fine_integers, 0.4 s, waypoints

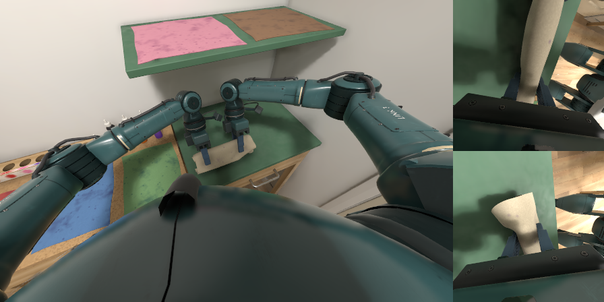R 438 -142 842, -38 -5 -92, -91 -17 39, 32. L 411 -10 842, -39 -9 -92, -91 -15 40, 32. Base. Head -13 54. Camera 101 -16 1308, 57 -13 -81, -22 -97 0
43823,-14176,84222,21640,-18112,-3831,3240,41115,-1019,84216,21403,-17989,-3472,3166,0,0,0,-2257,9454

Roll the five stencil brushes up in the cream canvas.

42381,-14390,82877,22372,-18901,-2869,2996,39645,-1303,82908,22194,-18688,-2374,2928,0,1,-2,-2257,9454
